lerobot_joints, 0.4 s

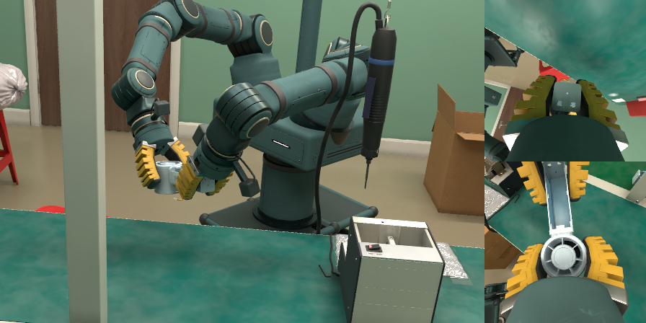R joints -18 76 19 51 11 39 104, 669 269 127, 9 75 -66, 100 -7 6, 52. L joints 39 64 56 43 143 -89 78, 675 361 145, 0 -51 -86, 99 -10 6, 27. Torso joints 7. Camera 1327 1143 615, -64 -67 -38, -74 67 7
{"right_j1.pos": -18.0, "right_j2.pos": 75.6, "right_j3.pos": 18.7, "right_j4.pos": 51.0, "right_j5.pos": 10.5, "right_j6.pos": 39.1, "right_j7.pos": 104.3, "right_grip.pos": 59, "left_j1.pos": 39.1, "left_j2.pos": 64.3, "left_j3.pos": 55.6, "left_j4.pos": 43.2, "left_j5.pos": 142.8, "left_j6.pos": -88.8, "left_j7.pos": 78.5, "left_grip.pos": 31, "t1.pos": 7.5}

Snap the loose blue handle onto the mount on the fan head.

{"right_j1.pos": -17.8, "right_j2.pos": 75.5, "right_j3.pos": 18.9, "right_j4.pos": 51.2, "right_j5.pos": 10.6, "right_j6.pos": 38.9, "right_j7.pos": 104.0, "right_grip.pos": 48, "left_j1.pos": 39.8, "left_j2.pos": 64.0, "left_j3.pos": 56.0, "left_j4.pos": 46.1, "left_j5.pos": 143.3, "left_j6.pos": -87.2, "left_j7.pos": 79.8, "left_grip.pos": 5, "t1.pos": 7.5}
